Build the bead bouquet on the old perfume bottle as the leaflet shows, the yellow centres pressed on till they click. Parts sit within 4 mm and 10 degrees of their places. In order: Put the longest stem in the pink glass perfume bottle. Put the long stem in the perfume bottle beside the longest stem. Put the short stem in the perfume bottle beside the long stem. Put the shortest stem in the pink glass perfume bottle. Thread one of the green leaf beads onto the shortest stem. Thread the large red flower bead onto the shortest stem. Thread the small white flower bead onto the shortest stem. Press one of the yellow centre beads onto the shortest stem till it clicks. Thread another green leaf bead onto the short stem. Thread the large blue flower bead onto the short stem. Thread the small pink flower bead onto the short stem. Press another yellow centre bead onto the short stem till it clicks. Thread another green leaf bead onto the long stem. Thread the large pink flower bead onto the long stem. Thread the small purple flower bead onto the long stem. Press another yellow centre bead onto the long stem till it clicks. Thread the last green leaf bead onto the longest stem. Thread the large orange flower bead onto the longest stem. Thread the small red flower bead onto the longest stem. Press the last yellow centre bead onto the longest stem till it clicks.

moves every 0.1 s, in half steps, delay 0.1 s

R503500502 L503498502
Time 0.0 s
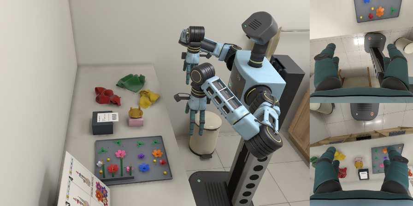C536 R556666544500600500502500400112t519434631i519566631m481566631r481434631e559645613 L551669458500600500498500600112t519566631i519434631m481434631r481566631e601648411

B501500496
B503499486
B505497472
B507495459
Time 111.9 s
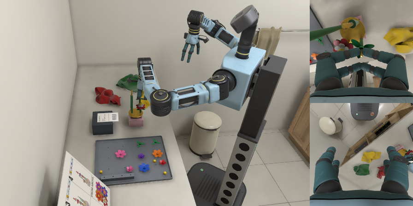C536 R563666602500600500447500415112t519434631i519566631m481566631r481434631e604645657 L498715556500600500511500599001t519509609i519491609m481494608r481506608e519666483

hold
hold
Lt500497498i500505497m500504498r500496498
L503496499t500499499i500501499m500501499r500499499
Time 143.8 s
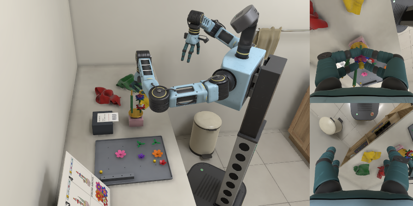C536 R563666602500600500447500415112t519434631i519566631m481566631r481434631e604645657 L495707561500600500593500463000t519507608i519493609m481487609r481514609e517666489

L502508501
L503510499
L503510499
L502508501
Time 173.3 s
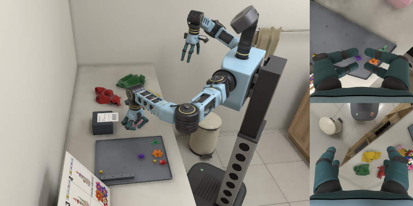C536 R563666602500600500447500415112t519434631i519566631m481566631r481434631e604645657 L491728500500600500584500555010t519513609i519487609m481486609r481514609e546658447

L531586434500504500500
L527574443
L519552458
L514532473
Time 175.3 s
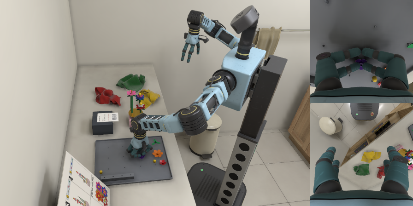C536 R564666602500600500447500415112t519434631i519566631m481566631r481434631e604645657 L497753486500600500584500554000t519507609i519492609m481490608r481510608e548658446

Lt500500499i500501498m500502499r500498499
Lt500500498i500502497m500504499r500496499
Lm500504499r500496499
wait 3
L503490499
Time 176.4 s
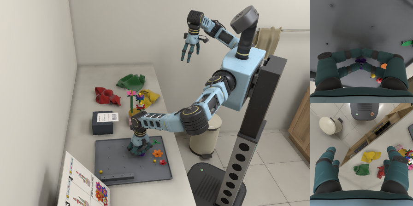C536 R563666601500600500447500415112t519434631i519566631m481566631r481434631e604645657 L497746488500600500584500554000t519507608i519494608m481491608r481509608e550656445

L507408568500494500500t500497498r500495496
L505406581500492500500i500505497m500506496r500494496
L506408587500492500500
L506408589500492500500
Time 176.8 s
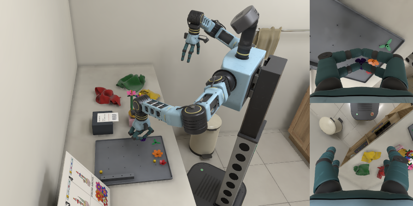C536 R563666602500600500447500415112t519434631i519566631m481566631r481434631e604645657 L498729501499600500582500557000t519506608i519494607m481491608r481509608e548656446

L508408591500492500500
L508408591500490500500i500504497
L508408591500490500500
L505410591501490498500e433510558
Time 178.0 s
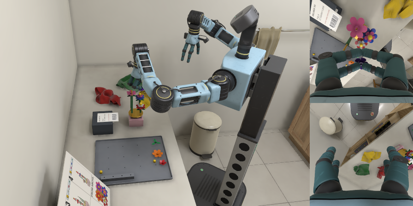C536 R563666602500600500447500415112t519434631i519566631m481566631r481434631e604645657 L489692551501600500572500570000t519506608i519494607m481491609r481508608e518659484

L437528546
L451528529
L467522516
L484512506
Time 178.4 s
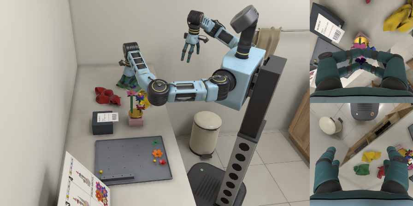C536 R563666602500600500447500415112t519434631i519566631m481566631r481434631e604645657 L480696558501600499571500571000t519506608i519494607m481491609r481508608e516660493

hold
hold
hold
hold
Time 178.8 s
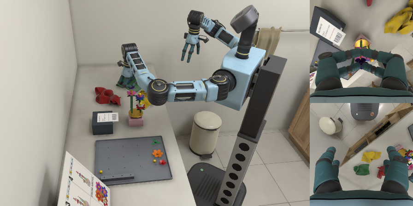C536 R563666602500600500447500415112t519434631i519566631m481566631r481434631e604645657 L479697558500600500571500570000t519506608i519494607m481491609r481508608e516660494

L502502501501508503500
L501504503501516506500
L502506504503522507500
L502506504503522507500
L503508502502516504500
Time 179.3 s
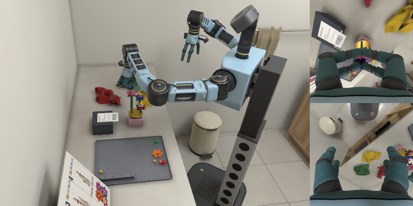C536 R563666602500600500447500415112t519434631i519566631m481566631r481434631e604645657 L478698559497600501577502563000t519506608i519494607m481491609r481508608e516660492

L503510499
L503512499
L503512499
L503512499
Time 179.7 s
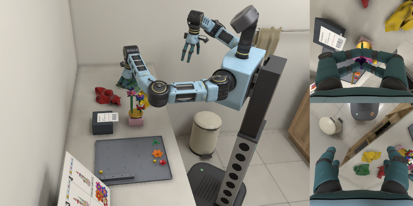C536 R563666602500600500447500415112t519434631i519566631m481566631r481434631e604645657 L478700559496600502581502559000t519506608i519494607m481491609r481508608e516661492

L503512499
L503512499
L503512499
L502508501
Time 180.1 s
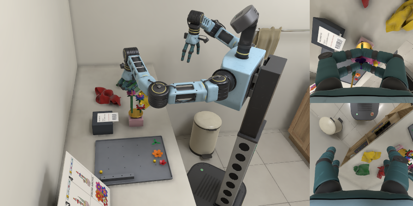C536 R563666602500600500447500415112t519434631i519566631m481566631r481434631e604645657 L478703559496600502581502559000t519506608i519494607m481491609r481508608e516662491

hold
hold
hold
L503500499498500496500m500506496r500495497
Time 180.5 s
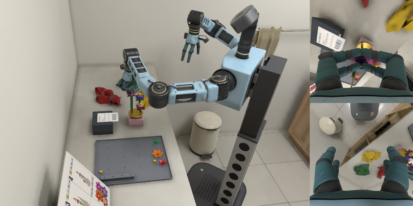C536 R564666602500600500447500415112t519434631i519566631m481566631r481434631e604645657 L478703559496600501580502559000t519506608i519494607m481491609r481508608e516662492

L503496499497500493500t500501500i500500499m500502498r500498498
L502486501497500493500t500505501i500495501m500498499r500503500
L501476498t500507502i500492502m500496501r500505501
L492470487m500495500r500506501
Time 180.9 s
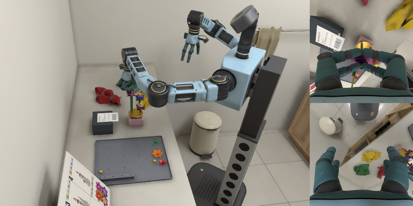C536 R563666602500600500447500415112t519434631i519566631m481566631r481434631e604645657 L478702559500600500581500559004t519511609i519491608m481489608r481510608e516661493

L480472472500496500500i500496501m500497501r500503501
L465486452500486500500t500501500
L455502435500474500500
L457516432500462500500
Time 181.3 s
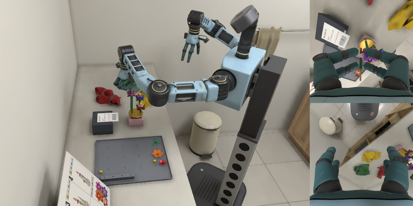C536 R564666602500600500447500415112t519434631i519566631m481566631r481434631e604645657 L472699551500600500576500565010t519513609i519487609m481487609r481514609e516660491

L465522437500456500500
L476526443499454502500
L480528445499454502500
L484530445499454502500
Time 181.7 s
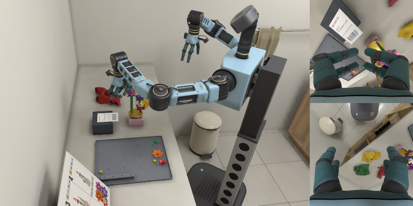C536 R563666602500600500447500415112t519434631i519566631m481566631r481434631e604645657 L466704540500600500555500584010t519513609i519487609m481486609r481514609e518662485

L487532445500454500500
L488534443500454500500
L490532444500454500500
L491532446499454502500
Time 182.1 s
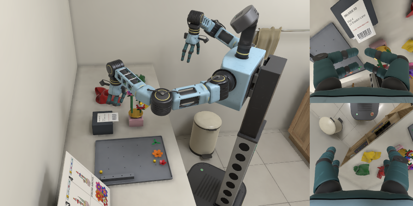C536 R563666602500600500447500415112t519434631i519566631m481566631r481434631e604645657 L463710530500600500528500596010t519513609i519487609m481486609r481514609e520664479

L493530444499454502500
L494530442499454502500
L494530442500454500500t500503500i500496500m500497500r500503500
L495530443500454500500
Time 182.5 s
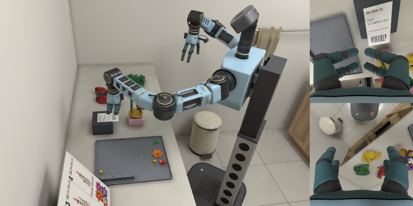C536 R563666602500600500447500415112t519434631i519566631m481566631r481434631e604645657 L462716520500600500500500600012t519514609i519486609m481486609r481514609e523665473

L494528442500454500500i500497500
L495528443500454500500
L496528442499454502500
L496530442499454502500
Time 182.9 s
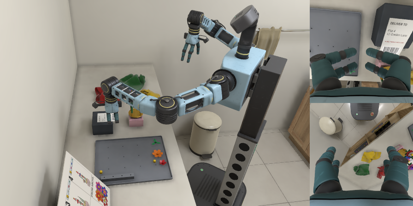C536 R563666602500600500447500415112t519434631i519566631m481566631r481434631e604645657 L460722509500600500471500596017t519516609i519483609m481484609r481516609e526666469

L496530442500454500500
L496530442500452500500
L495528443500454500500
L494528442499454502500
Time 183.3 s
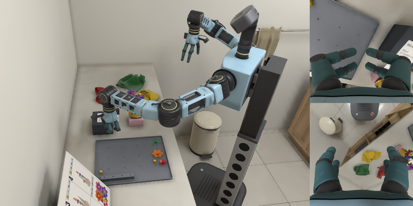C536 R563666602500600500447500415112t519434631i519566631m481566631r481434631e604645657 L459728499500600500444500583017t519516609i519483609m481484609r481516609e528666465

L495528443499454502500
L495530443499454502500
L495530443500454500500
L496530442500454500500
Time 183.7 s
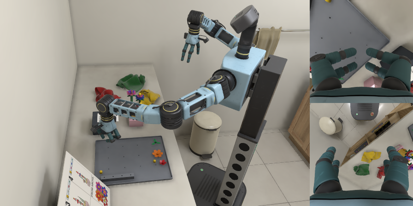C536 R563666602500600500447500415112t519434631i519566631m481566631r481434631e604645657 L457733488500600500423500563017t519516609i519483609m481484609r481516609e529667463

L494530442500454500500
L495530443499454502500
L495530443499454502500
L496530442499454502500
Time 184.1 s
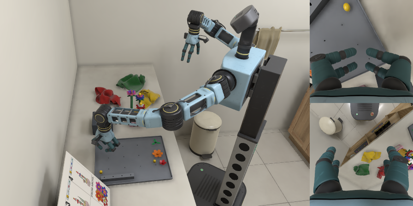C536 R563666602500600500447500415112t519434631i519566631m481566631r481434631e604645657 L456739478500600500408500538017t519516609i519483609m481484609r481516609e530668463

L494532438499456502500
L493536432499462502500
L494538428499470502500
L495530441500482500500
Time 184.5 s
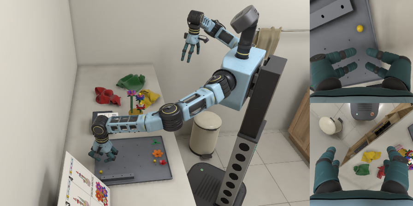C536 R563666602500600500447500415112t519434631i519566631m481566631r481434631e604645657 L454746466500600501401500514017t519516609i519483609m481484609r481516609e529671465

L498522457
L500510478497498501500
hold
hold
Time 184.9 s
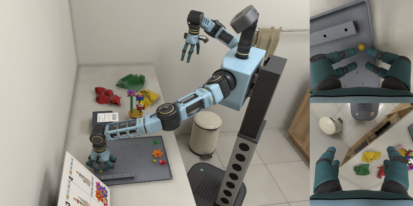C536 R563666602500600500447500415112t519434631i519566631m481566631r481434631e604645657 L453749460500600500401500511017t519516609i519483609m481484609r481516609e527673468

hold
hold
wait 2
L506496502
hold
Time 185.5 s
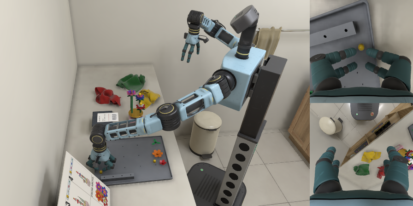C536 R563666602500600500447500415112t519434631i519566631m481566631r481434631e604645657 L454749460500600500401500511017t519516609i519483609m481484609r481516609e527673468

hold
hold
L503498502
L502502501
L502506501
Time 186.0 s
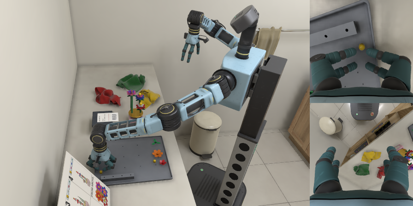C536 R563666602500600500447500415112t519434631i519566631m481566631r481434631e604645657 L454749460500600500401500511017t519516609i519483609m481484609r481516609e527673468

L502510501
L502512501
L502512501
L503510499500498500500
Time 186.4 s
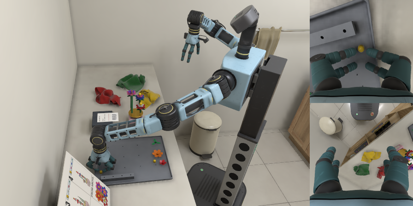C536 R563666602500600500447500415112t519434631i519566631m481566631r481434631e604645657 L453752460500600500401500511017t519516609i519483609m481484609r481516609e526674470

L504510501
L503510502
L503510502499498502500
L504510501t500495500i500505500m500505500r500495500
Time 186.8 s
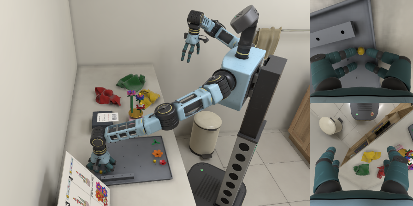C536 R564666602500600500447500415112t519434631i519566631m481566631r481434631e604645657 L453754460500600500400500510016t519516608i519483609m481484609r481516609e526676472

L504496501500500500500
Lt500496501i500505500m500505500r500495500
Lt500501500i500500499m500505500r500495500
Li500499499m500505500r500495500
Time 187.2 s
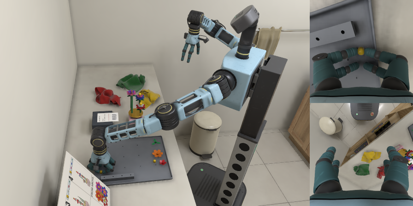C536 R563666601500600500447500415112t519434631i519566631m481566631r481434631e604645657 L453754460500600500400500510011t519512610i519486610m481489609r481511609e526676472

Lm500505500r500495500
Lm500505500r500495500
L504490501t500498499i500502499m500500499r500500499
L504478501m500500499r500500499
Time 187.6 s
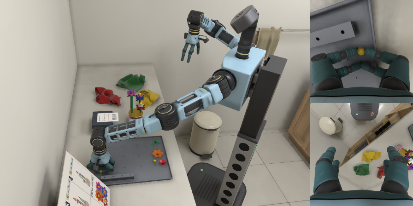C536 R563666602500600500447500415112t519434631i519566631m481566631r481434631e604645657 L453753460500600500400500510012t519514609i519485609m481493610r481507610e526675471

L505460511
L508442530i500502499
L514428553
L519422579
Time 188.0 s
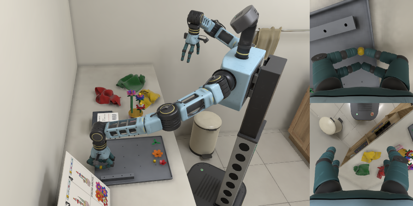C536 R563666602500600500447500415112t519434631i519566631m481566631r481434631e604645657 L454744464500600499400500510011t519513609i519486609m481493609r481507609e529670465

L522422595
L522422605
L521424607
L521424607
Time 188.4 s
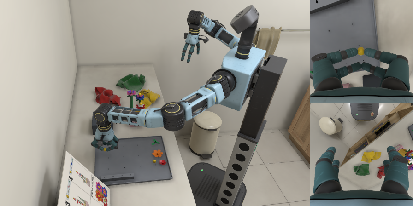C536 R563666602500600500447500415112t519434631i519566631m481566631r481434631e604645657 L457731482499600499400499510011t519513609i519486609m481493609r481507609e531666461

L521424607501502498500
L523424608
L522424610
L522426610
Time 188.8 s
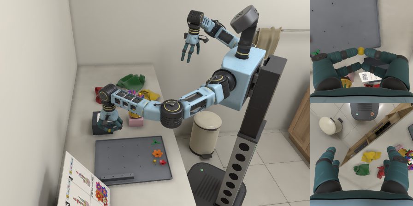C536 R563666602500600500447500415112t519434631i519566631m481566631r481434631e604645657 L461717501499600499401499510011t519513609i519486609m481493609r481507609e528664464

L522428610
L523428608
L523428608
L524430609
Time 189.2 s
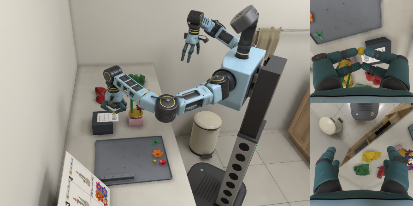C536 R563666602500600500447500415112t519434631i519566631m481566631r481434631e604645657 L464705520500600499401500510011t519513609i519486609m481493609r481507609e523663473

L528434611
L532442612
L541456613
L551476613e484482559
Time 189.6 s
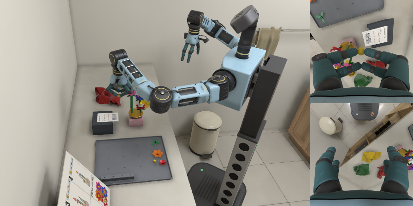C536 R563666602500600500447500415112t519434631i519566631m481566631r481434631e604645657 L469694541500600499401500510011t519513609i519486609m481493609r481507609e518661486

L561498602e488486550
L563516585503502499500e494494530
L557526561
L544526538
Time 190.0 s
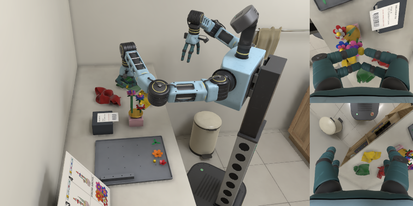C536 R564666602500600500447500415112t519434631i519566631m481566631r481434631e604645657 L479696557500600500401500511011t519513609i519486609m481493609r481507609e516660492

L528518519
L514510507
hold
hold
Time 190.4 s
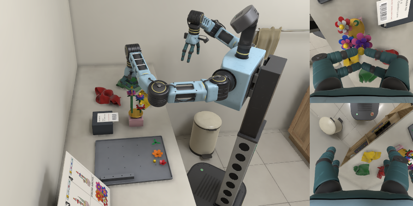C536 R563666602500600500447500415112t519434631i519566631m481566631r481434631e604645657 L483698560500600500401500511011t519513609i519486609m481493609r481507609e516661493

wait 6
L501500498
L499504497
L499506497
L499508497
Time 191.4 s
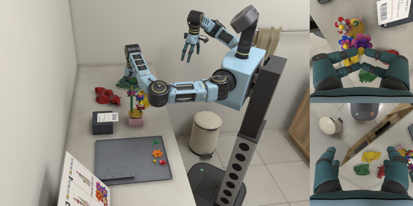C536 R563666602500600500447500415112t519434631i519566631m481566631r481434631e604645657 L482699559500600500401500511011t519513609i519486609m481493609r481507609e516661492

L498508499
L500510500
L503510499
L503508499
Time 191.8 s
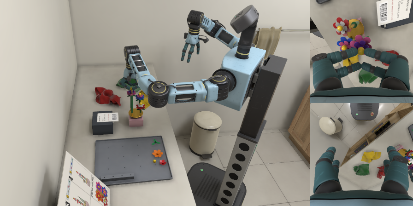C536 R563666602500600500447500415112t519434631i519566631m481566631r481434631e604645657 L482701559500600500401500511011t519513609i519486609m481493609r481507609e516662492

L503506499
hold
hold
hold
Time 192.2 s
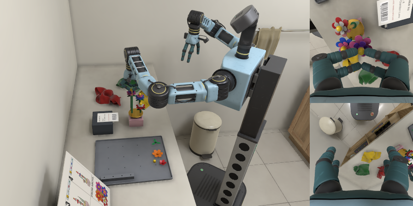C536 R563666602500600500447500415112t519434631i519566631m481566631r481434631e604645657 L482702559500600500401500511011t519513609i519486609m481493609r481507609e516662492

Li500502499m500501499r500499499
Lt500497498i500505497m500504497r500496497
Lt500495497i500508495m500506495r500494495
L503500499i500508495m500506495r500494495
Lm500506496r500494496
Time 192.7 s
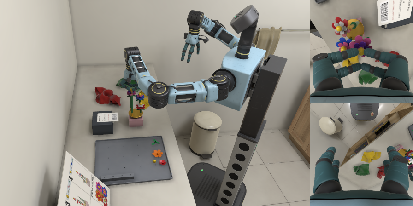C536 R563666602500600500447500415112t519434631i519566631m481566631r481434631e604645657 L482702559500600500401500511007t519511608i519488608m481494607r481506607e516662492

L503504499t500495498
L504506501
L504506501
hold
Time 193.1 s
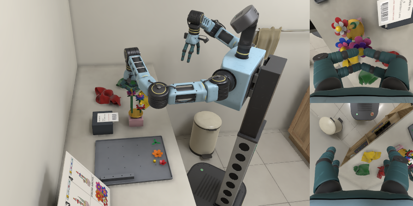C536 R564666602500600500447500415112t519434631i519566631m481566631r481434631e604645657 L482703559500600500401500511007t519511608i519488608m481494607r481506607e516663492

hold
Lt500497498i500506497m500505497r500495497
L502498501t500499499i500502499m500502499r500498499
L503486499t500501500i500499500m500499500r500501500
L503474499t500503500i500497500m500497500r500503500
L503474499t500505500i500495500m500495500r500505500
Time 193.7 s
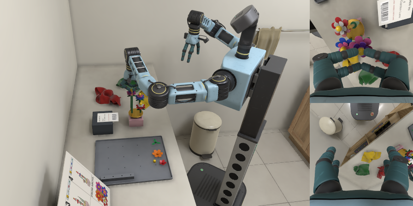C536 R563666602500600500447500415112t519434631i519566631m481566631r481434631e604645657 L482702559500600500401500511010t519512609i519486609m481493608r481507608e516662492

Lt500506500i500494500m500492500r500508500
Lt500503500i500498500m500493501r500508501
Li500501500m500494501
hold
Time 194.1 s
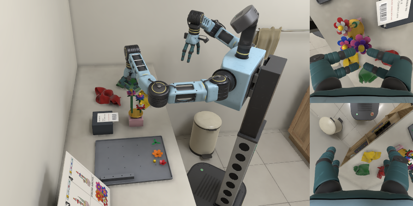C536 R564666602500600500447500415112t519434631i519566631m481566631r481434631e604645657 L482699559500600500401500511020t519518609i519482609m481486608r481514608e516662492

L503498499
L509490497
L520480492
L545472480500498500500
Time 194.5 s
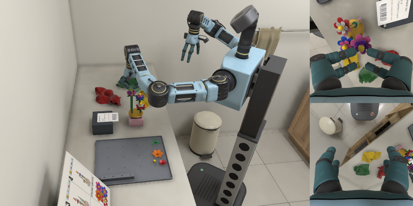C536 R563666602500600500447500415112t519434631i519566631m481566631r481434631e604645657 L482699559500600500401500511018t519517609i519484609m481483609r481516609e516661491

L573472465
L591484446500496500500
L596502430498496499500
L587528419498496499500
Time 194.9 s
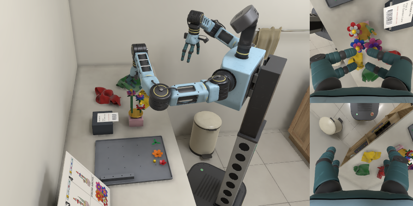C536 R563666602500600500447500415112t519434631i519566631m481566631r481434631e604645657 L495695552499600501400499510017t519517608i519484609m481483609r481516609e520661479

L575550413499496497500t500496500i500503500m500503500r500497500
L559572414499494497500t500499500i500502499m500502499r500498499
L546584415498494496500t500497500i500502500m500503500r500498500
L537594418498494496500i500502499m500503499r500498499
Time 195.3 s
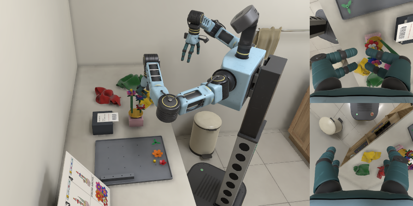C536 R563666602500600500447500415112t519434631i519566631m481566631r481434631e604645657 L507705537499600501400499506014t519515609i519485608m481485609r481515608e530662462

L533596421499494497500t500500501i500499501m500500501r500500501
L529596423t500499499i500503499m500503499r500497499
L529596423500496500500t500500501i500500501m500500501r500500501
L526598423500494500500
